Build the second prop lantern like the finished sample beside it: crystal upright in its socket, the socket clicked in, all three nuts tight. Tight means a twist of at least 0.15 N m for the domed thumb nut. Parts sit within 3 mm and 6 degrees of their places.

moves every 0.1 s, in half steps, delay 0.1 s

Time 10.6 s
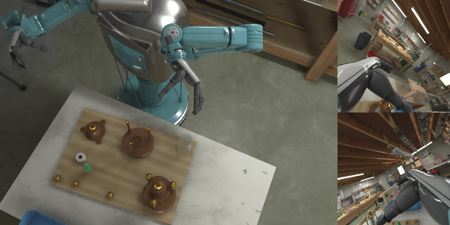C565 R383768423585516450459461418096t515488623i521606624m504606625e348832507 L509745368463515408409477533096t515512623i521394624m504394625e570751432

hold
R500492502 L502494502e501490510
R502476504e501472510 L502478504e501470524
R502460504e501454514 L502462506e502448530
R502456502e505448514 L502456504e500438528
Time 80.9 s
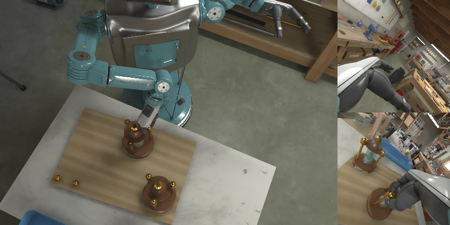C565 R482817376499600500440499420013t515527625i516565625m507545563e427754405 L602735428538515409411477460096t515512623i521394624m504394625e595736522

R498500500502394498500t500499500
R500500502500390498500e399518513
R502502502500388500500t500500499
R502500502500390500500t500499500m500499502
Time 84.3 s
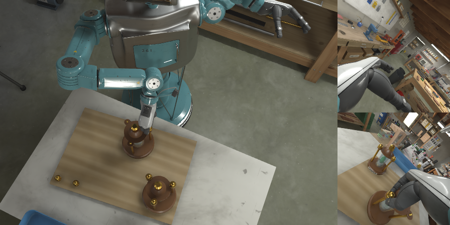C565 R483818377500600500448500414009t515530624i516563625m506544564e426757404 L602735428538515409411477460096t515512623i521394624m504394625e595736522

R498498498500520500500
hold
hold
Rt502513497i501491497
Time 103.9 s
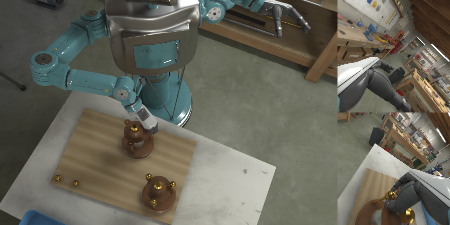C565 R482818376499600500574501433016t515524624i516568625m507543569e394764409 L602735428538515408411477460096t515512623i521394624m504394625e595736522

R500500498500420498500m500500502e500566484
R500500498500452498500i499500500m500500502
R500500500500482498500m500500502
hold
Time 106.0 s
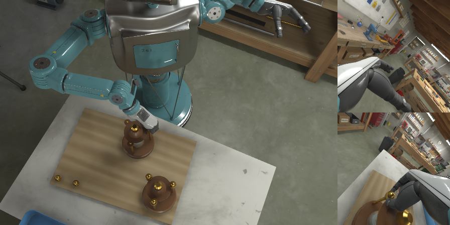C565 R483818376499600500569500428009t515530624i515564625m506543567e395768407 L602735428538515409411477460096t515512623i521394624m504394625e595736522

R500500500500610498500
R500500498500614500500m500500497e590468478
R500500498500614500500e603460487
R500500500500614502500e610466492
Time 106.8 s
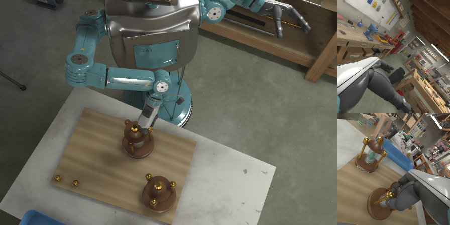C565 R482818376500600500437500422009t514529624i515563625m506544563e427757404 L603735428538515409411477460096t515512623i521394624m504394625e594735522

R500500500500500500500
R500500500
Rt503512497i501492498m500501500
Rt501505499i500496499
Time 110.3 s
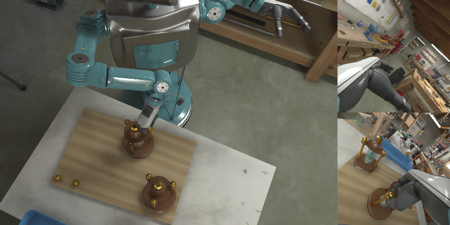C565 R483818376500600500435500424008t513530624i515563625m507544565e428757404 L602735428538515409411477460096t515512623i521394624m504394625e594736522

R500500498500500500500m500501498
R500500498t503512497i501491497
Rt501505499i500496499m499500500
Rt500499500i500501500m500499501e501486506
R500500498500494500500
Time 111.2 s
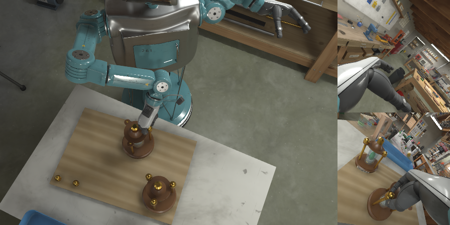C565 R483818376500600500453500412013t514527624i516565625m507544564e421753406 L602735428538515409411477460096t515512623i521394624m504394625e595736522

R500500500502400500500
R502500500500398498500t501499500i500501500m500500504
R500500500500398498500i499502500m500500506
R498500500500400498500m499500506e419534517
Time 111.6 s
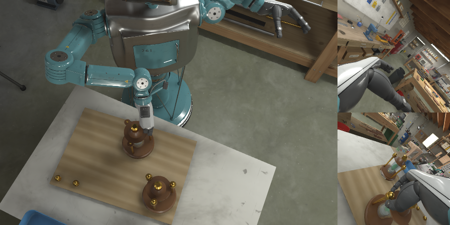C565 R483818376500600500525500403015t514525624i516567625m507543566e402759407 L602735428537515408411477460096t515512623i521394624m504394625e595736522

R500500500500402498500t501500500m499500506
R500500500502406500500
R502500498502410500500
R502498498500424498500m500501502
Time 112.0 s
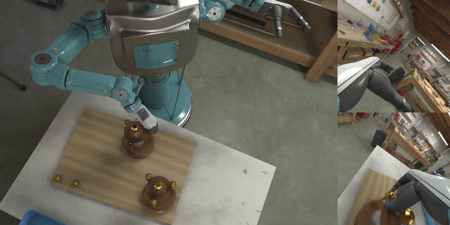C565 R482818377499600500577501436015t515525624i515569625m506543572e393764409 L602735428538515408411477460096t515512623i521394624m504394625e595736522

R500500500500458498500
R500500500500486498500
hold
R500500500
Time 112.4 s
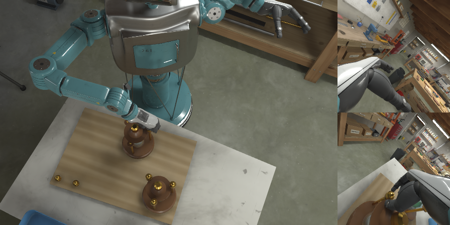C565 R483818376500600500594500466016t515525624i515569625m506544574e392770408 L602735428538515409411477460096t515512623i521394624m504394625e594736522

Rt500504500i500497500
Rt500505500i500496500
hold
Rt500499500i500496500
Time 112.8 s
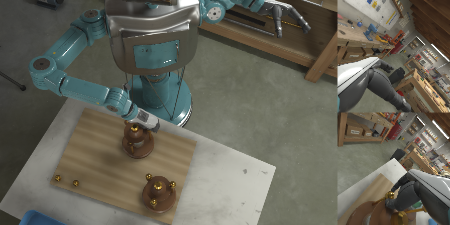C565 R483818376501600500594499466012t515528624i515566625m506544574e392770408 L602735428538515409411477460096t515512623i521394624m504394625e594736522

Rt500502499i500498499
Rt501510497i501491497m500500498
Rt502518495i502485495m500500497
Rt502520494i503483495m500500497
Rm500500497
R500502500m500500497
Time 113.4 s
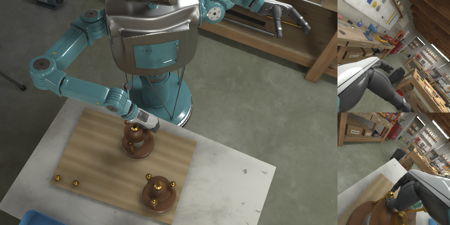C565 R483818376501600500594499466009t515530624i516564625m506544571e392770408 L602735428538515409411477460096t515512623i521394624m504394625e594736522

R500504502500506502500m500500497
R500504502500520502500m500500497
R500504500502530500500e499476506
R500504500502534500500m500500497
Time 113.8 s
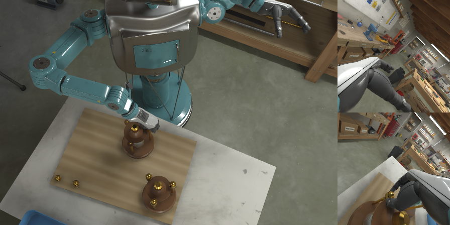C565 R483818376500600500591500458009t514530624i517564625m506544568e392769409 L602735428538515409411477460096t515512623i521394624m504394625e594736522

R500504500500536500500
R500504500500536500500t504518494m500500497
R500504500500536500500
R500504498500536502500
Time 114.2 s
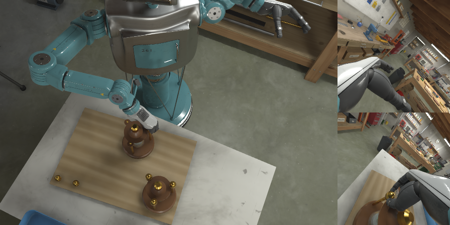C565 R483818376501600500577500436008t513530624i517563625m506544564e393764409 L602735428538515409411477460096t515512623i521394624m504394625e595736522

R500504498500536502500t506518495m500501499
R500504498500536500500
R500504498500530500500
R500504500500518500500
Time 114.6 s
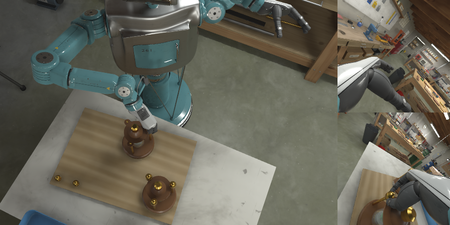C565 R483818376501600500558500419009t513530624i517563625m506545563e396762409 L602735428538515409411477460096t515512623i521394624m504394625e595736522

Rt507518494
hold
hold
R500504498500514502500
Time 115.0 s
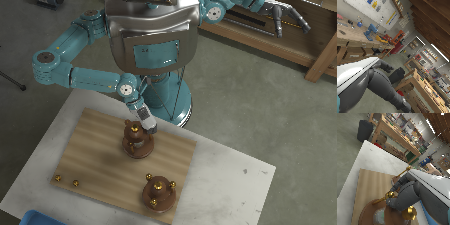C565 R483818376501600500554499416009t514530624i517563625m506545563e397761409 L602735428538515409411477460096t515512623i521394624m504394625e595736522

R502504498500528502500
R502504500500536500500e528484495
R502504500500536500500
R500504498500536500500t508518494
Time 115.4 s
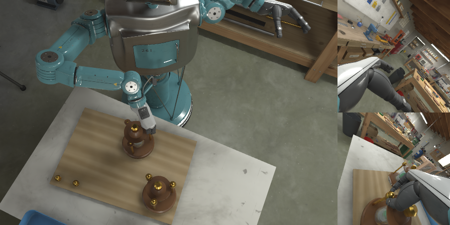C565 R483818376500600499534499406009t514530624i517563625m506545563e402758408 L602735428538515409411477460096t515512623i521394624m504394625e594736522

R500504498500536500500
R502504500500536500500
R502502500502534500500
R500502498502522502500
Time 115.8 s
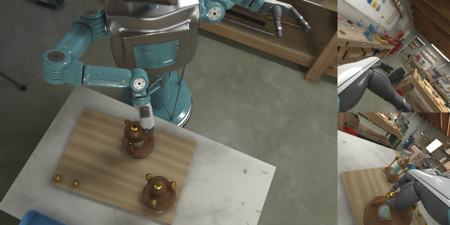C565 R483818376501600500509500400008t515530624i517563625m506545563e408757406 L602735428538515409411477460096t515512623i521394624m504394625e594736522

R500502498500510502500
hold
hold
R500504498500516500500e516490500
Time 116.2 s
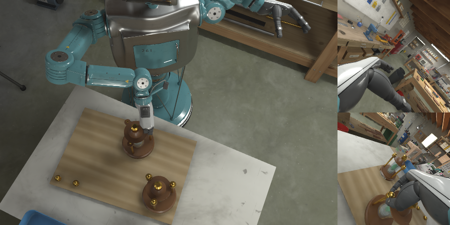C565 R483818376500600500505500400009t515530624i517563625m506545563e409756406 L602735428538515409411477460096t515512623i521394624m504394625e594736522

R500504498500532500500
R502502498500540500500
R502502498500540500500
R500502498500540500500
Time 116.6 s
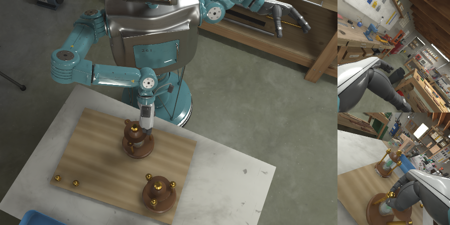C565 R483818376500600500480500402008t514530624i517562625m506545563e416755406 L602735428538515409411477460096t515512623i521394624m504394625e594736522

R500502498500538500500t509519494i500486495
R500502498500526500500
hold
Rt511519494i501487495
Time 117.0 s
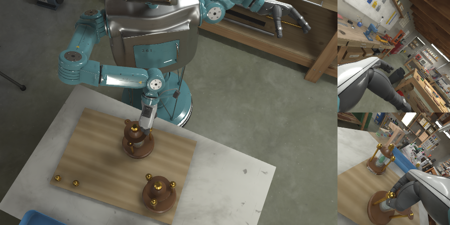C565 R483818376500600500463500407009t513530624i516562625m506545563e421755405 L602735428538515409411477460096t515512623i521394624m504394625e594736522

hold
Rt508514496i501490497
Rt503505499i501496499
R500500498t499500500i500500501
Rt500499500i500501500
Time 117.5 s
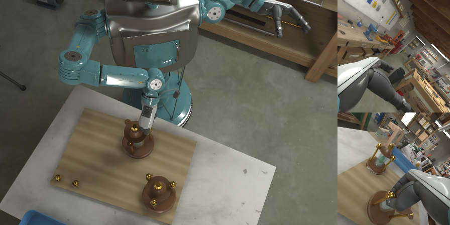C565 R483818376500600500463500407010t513529624i516563624m506545563e421755405 L602735428538515409411477460096t515512623i521394624m504394625e594736522

Rt501499500i500502500
Rt501498500i500502500
Rt501498500i500503500
R500496500i500502500
R498474500500496500500t501493500i499509500m500499504
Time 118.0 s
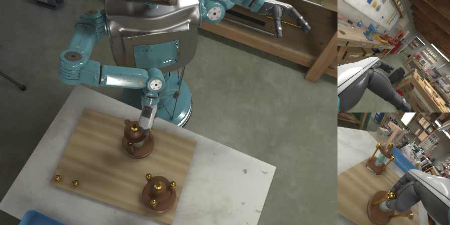C565 R483818376500600500463500407015t513526624i516566625m506545563e421755405 L602735428538515409411477460096t515512623i521394624m504394625e594736522

R493448495500492500500t502490500i500511500m500500506e481474514
R472432483500486500500m500500506e456470521
R448428470502480500500m500500506e430478524
R429446458502476500500m500499505
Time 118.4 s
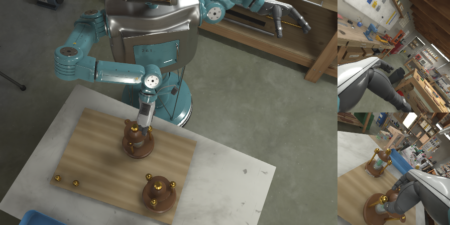C565 R479807373500600500470500405029t515517624i516576625m506545569e412749409 L602735428538515409411477460096t515512623i521394624m504394625e595736522

R416468449500476500500m500499504
R409490446500478500500
R409502444500478500500
R409514446500478500500e424536525
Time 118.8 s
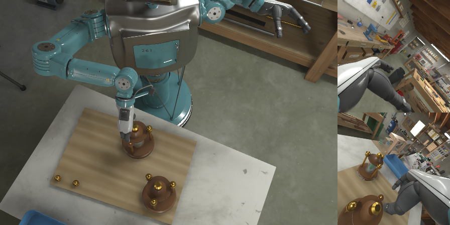C565 R464801364500600500485500401029t515516624i516577625m506544574e397753412 L602735428538515408411477460096t515512623i521394624m504394625e595736522

R409520446498476500500e433532528
R412528447498476500500
R414532447500478500500
R416540447500478500500
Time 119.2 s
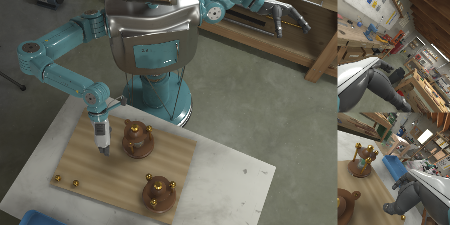C565 R444805352500600500502500400030t515516624i516577625m506544574e382760418 L602735428538515408411477460096t515512623i521394624m504394625e595736522

R418544449498476500500
R420552453498476500500
R422556454500478500500
R427564456500478500500e488532503
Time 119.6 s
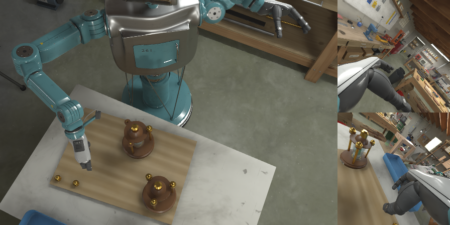C565 R427815341500600500519500402030t515516624i516577625m506544574e374770421 L602735428538515409411477460096t515512623i521394624m504394625e595736522

R433572459498476500500e496532496
R444582466498476500500e501534492
R455584473498478500500e505540489
R472572483498484502500
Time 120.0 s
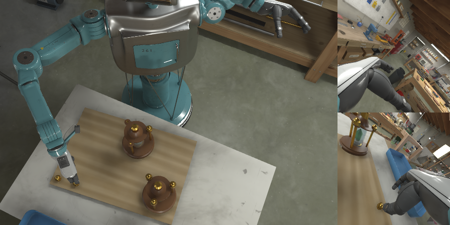C565 R413830333501600500535500407030t515516624i516577625m506544574e373777420 L602735428538515409411477460096t515512623i521394624m504394625e595736522

R487554491498488500500
R496530496500492500500
hold
hold
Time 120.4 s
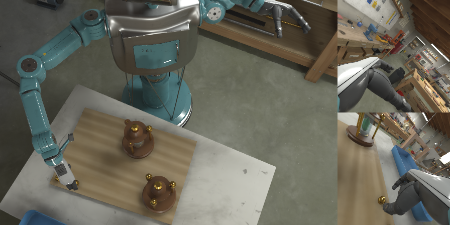C565 R408842330500600500545500410030t515516624i516577625m506544574e375783418 L602735428538515409411477460096t515512623i521394624m504394625e594736522

hold
R500516500500490500500t500505500i499496500
R500534500500478500500
R500544500500474500500t500505500
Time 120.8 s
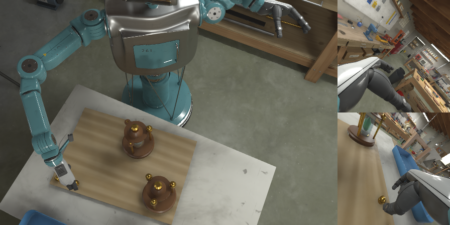C565 R408843330500600500547500412028t515517624i515576625m506544574e375784418 L602735428538515409411477460096t515512623i521394624m504394625e594736522

R500542500500476500500t500504500i500497500
R500534500500484500500t500503500i500497500
R500524500t500503500i500497500
R500512500t500503500i500497500
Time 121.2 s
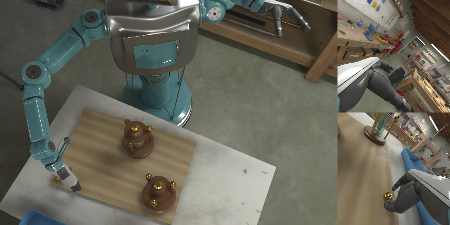C565 R409852330500600500561500421020t515522624i515572625m506544574e378790416 L602735428538515409411477460096t515512623i521394624m504394625e594736522

Rt500503500i500497500
Rt500503500i500497500
Rt500504500i500497500
Ri500497500
